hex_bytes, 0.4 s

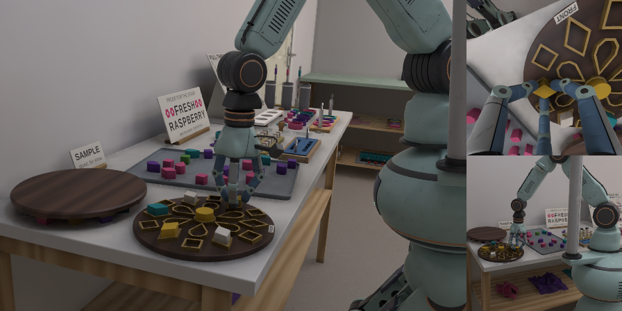R 22 328 850, 1 100 0, -93 1 -37, 24, tips 0 -20 146, 18 10 146, -17 10 147. Base. Camera 365, 1 27 96, 100 -5 0

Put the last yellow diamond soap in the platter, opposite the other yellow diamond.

800800800800800800C6B8007A980F85582D8147A8836815800800800
